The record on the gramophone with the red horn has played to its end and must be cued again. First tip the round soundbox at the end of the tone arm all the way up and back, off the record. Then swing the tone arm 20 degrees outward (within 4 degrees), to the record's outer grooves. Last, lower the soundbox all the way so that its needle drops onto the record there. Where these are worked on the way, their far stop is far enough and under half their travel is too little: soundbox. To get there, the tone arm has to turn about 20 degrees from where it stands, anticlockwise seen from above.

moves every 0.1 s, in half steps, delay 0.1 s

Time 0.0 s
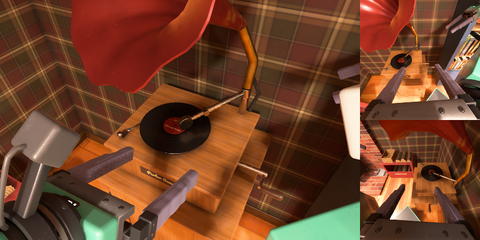C544 R565568338429562534551512585080e657556269 L493567298543549575588493454080e462602220

hold
R500504500 L500504500
R500516500e500516500 L500516500e500516500
R502530501e500534500 L502532501e497532501
R502544501e500546500 L502544501e500544500
R500552500e503548499 L500552500e506552496
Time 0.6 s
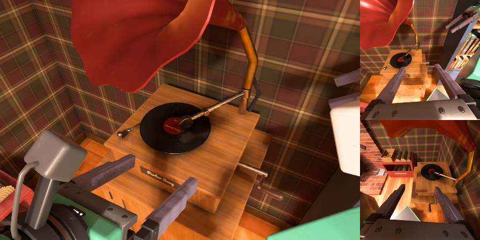C544 R566574338429562534551512585080e657560269 L493573298544549575588493454080e463606220

R501550498e503546499 L501550498e506550496
R503544499e501544498 L501544498e503544499
R502542501e500542500 L502540501e500540500
R500540500e500540500 L502538501e497538501
R500538500e500540500 L500538500e497540501
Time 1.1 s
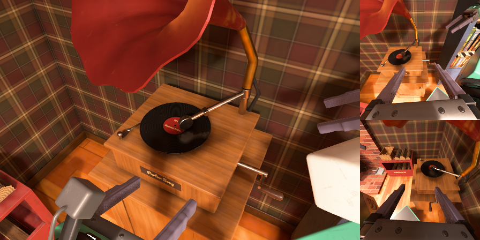C544 R566587337429562534551512585080e657572269 L493585298544549575588493454080e464619219

R500536500e498538499 L500536500e497538503
R502526501e497534501 L500526500e491528507
R502512501
hold
hold
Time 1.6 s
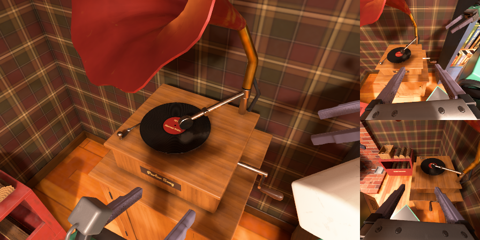C544 R566593338429562534551512585080e657581269 L493592298544549575588493454080e462627221

L503502499
hold
L501502504
L501512522502502501500
L502524543502506501500
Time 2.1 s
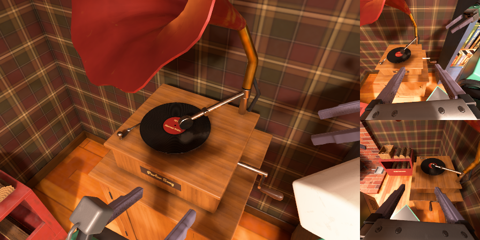C544 R566593337429562534551512585080e657581269 L493593299544549575588493454080e463627220

L502536566504508501500
L502548584505510504500
L502554590505510504500
L503556588504510506500e477484522
L503558588504510506500e471478532
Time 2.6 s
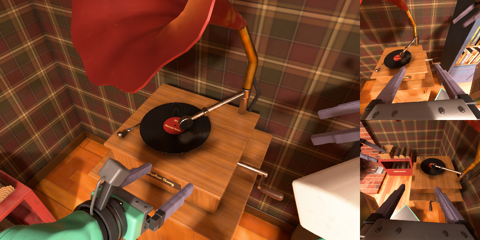C544 R566593338429562534551512585080e657581269 L494605319549548573584496446080e461625222

L503558588504510506500e468474535
L501560585504510508500e467470544
L499560585503512510500
L499560585503512510500
L499562587502512511461
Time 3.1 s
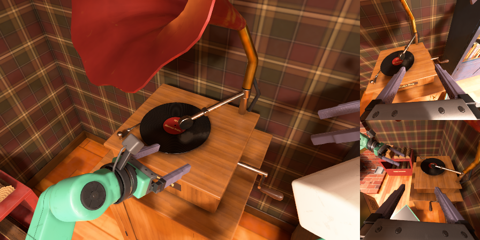C544 R566593338429562534551512585080e657581269 L494621342555550567577503436080e452617234

L499560587500512511500
L499558587500512513500
L499556587499514515500
L498554589497516516500
L497550592495516520500
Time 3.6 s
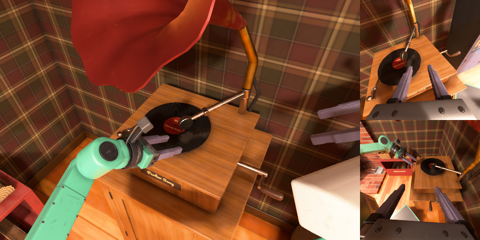C544 R565594338429562534551512585080e657581269 L494637366558557559566510426041e446607257

L497544592493518521500e523474619
L497532592490520522500
L496516590489520524500
L498504576488518521500
R501498496 L498494559490516517500
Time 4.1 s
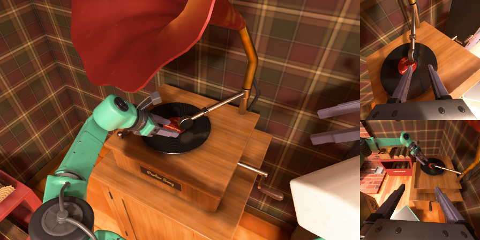C544 R566594338429562534551512585080e657582269 L492647392555574540547513412041e457601296

L499490540491510514500
L500488523495506509500
L500490511498504506500
L499494504
hold
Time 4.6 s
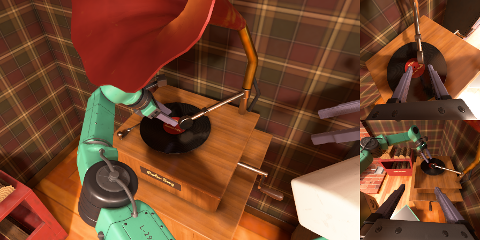C544 R566593338429562534551512585080e657582269 L492645399551580532540511409041e468601307

hold
L501498498
hold
hold
hold
L501496496
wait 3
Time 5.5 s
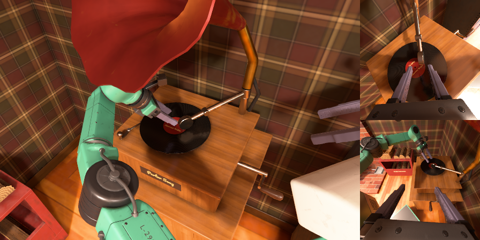C544 R566593338429562534551512585080e657582269 L492645399551580532540511409041e468601307

L510514501500498500497
L521528507
L526536509499498502500
L528536510499496502497
L526534509
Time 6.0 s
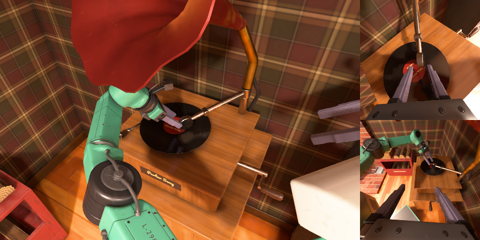C544 R566593338429562534551512585080e657582269 L497651401550580533541511410035e469603308

L521530507
L514520503500498500500
L510510501
L504504499
hold
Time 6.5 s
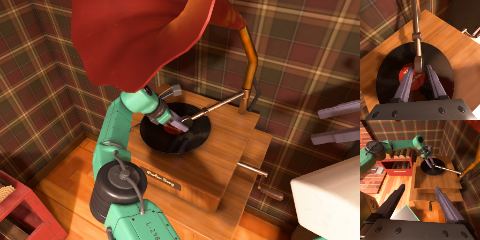C544 R566593338429562534551512585080e657582269 L501657403549580533543511410035e471606310

hold
L499498497502500501497
hold
hold
L501498498500500500497
hold
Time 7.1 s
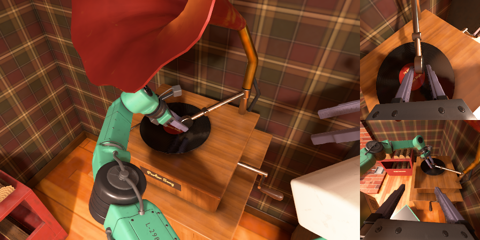C544 R566593338429562534551512585080e657582269 L501657403549580534543512410029e471606310

L501500496500500500497
hold
L499498497500500500497
hold
L501498498500500500497
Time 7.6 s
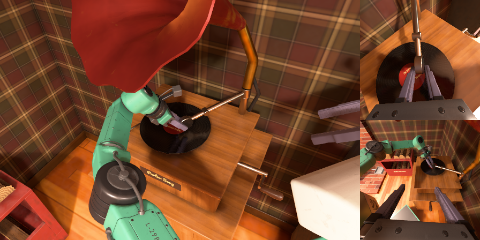C544 R566593338429562534551512585080e657582269 L501657403549580534543511410023e471606310

hold
L501498498500500500497
hold
hold
hold
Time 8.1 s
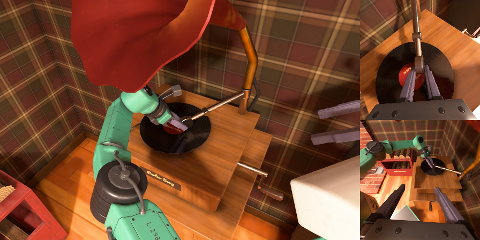C544 R566593338429562534551512585080e657582269 L501657403549580533543510410021e471606310

hold
L499484497503500497500
L497468497505500493500
L500446500507498487500
L508430501508498484500
L523418508511498481500
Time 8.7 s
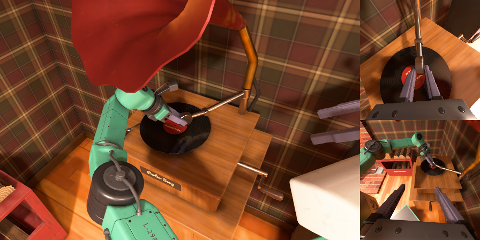C544 R565593338429562534551512585080e657582269 L501650403555576534543509410021e470605309

L537414515513498477500
L556424522511500476500e516490510
L569438527511500476500
L581460529509498482500
L584480532505498487500
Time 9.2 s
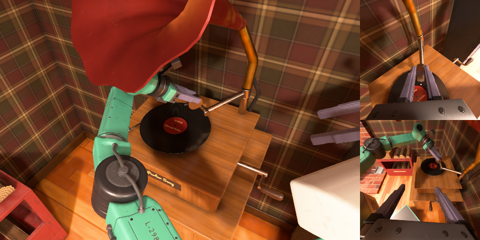C544 R565593337429562534551512585080e657581269 L514630408568561540545508411021e472602311

L580500531
L568512529501498496500
L548516521
L529514513
L513510507
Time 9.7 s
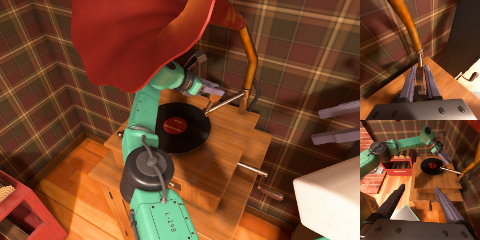C544 R566593338429562534551512585080e657581269 L531630414571557540545507411021e483604317

hold
hold
hold
L507506498500492500500
R502500501 L512506491500484500500
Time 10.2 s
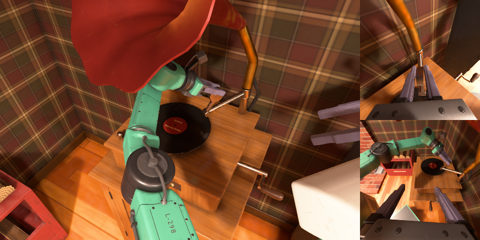C544 R565593337429562534551512585080e657581269 L531630414571557541546507411021e484605317

L517506481497478501500
L521506476496474501500
L523504476496474499500
L521504478496476499500
L506500479498484499497
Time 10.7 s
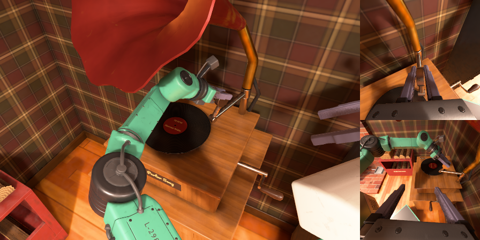C544 R565593337429562534551512585080e657581269 L536630408562557554563504423020e472599310

L487494476
L463490466500498500500
L442490454499498502500e457486453
L432502446498500506500e459486449
L431518444494500511500
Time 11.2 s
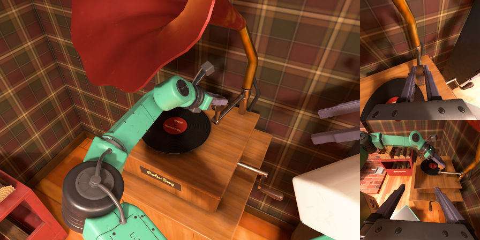C544 R566594338429562534551512585080e657581269 L529629400560558556567503426019e464594301

L434534447488500517500
L440546453484500520500
L453556460487500519500
L465560468488500517500
L476560479488500517500
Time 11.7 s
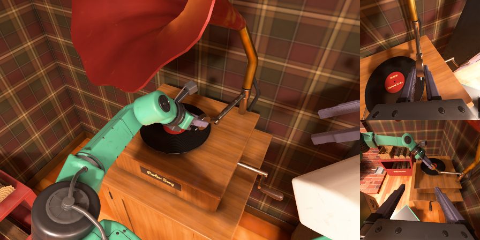C544 R566593338429562534551512585080e657582269 L514641388551570549567503425019e457593291

L486556486490500516500
L494546494493500513500
L499538497494500511500
L502530501495500509500
L502524501495500507500
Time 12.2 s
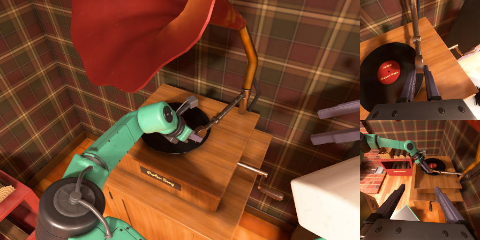C544 R565593338429562534551512585080e657581269 L512655386543580542566504425019e458594295

L502512501e503510510
Le499506502
hold
L503498499
L503498499502500501527
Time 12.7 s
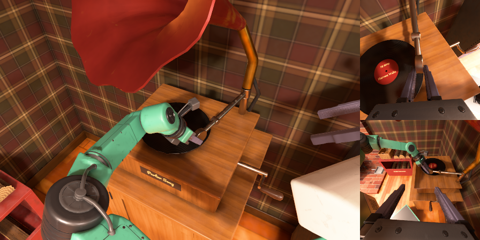C544 R565593338429562534551512585080e657581269 L512657386542581541566504425019e459595296

hold
L500498500
hold
hold
L499496497
L498494495
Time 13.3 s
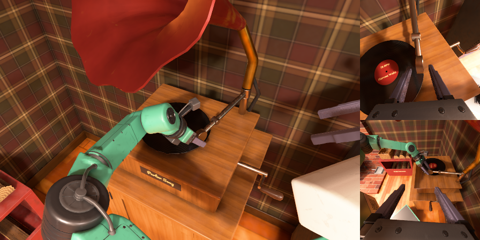C544 R566593338429562534551512585080e657581269 L512657386542581542566504425046e459595295

L493488489
L487482483500500500534
L477472469503500499500
L468462453504500495500
L462462435505500491500
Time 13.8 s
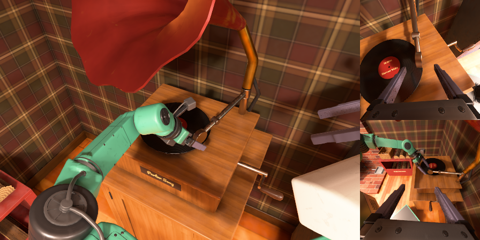C544 R566594338429562534551512585080e657581269 L508652381543580543566505425080e456594291

L460466426507500492500
L464472430507500492500
L469478438505502491500
L478486454505502493500
L487494470
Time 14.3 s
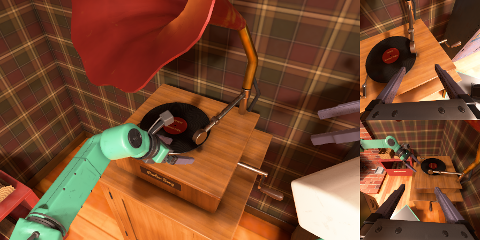C544 R565593338429562534551512585080e657581269 L498644363549572549567505426080e446601265

L495496483501500498500
hold
hold
hold
hold
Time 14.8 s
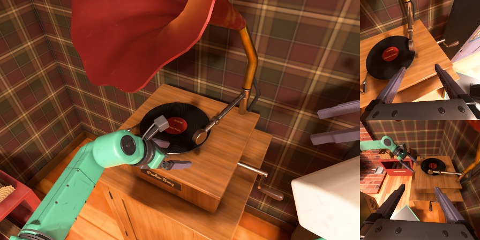C544 R565593338429562534551512585080e657581269 L497644361549572549567505426080e446602263

hold
hold
hold
hold
hold
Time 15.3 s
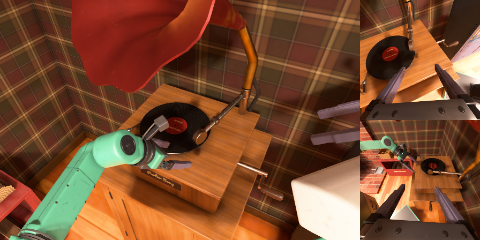C544 R565593338429562534551512585080e657581269 L497644361549572549567505426080e446602263

done
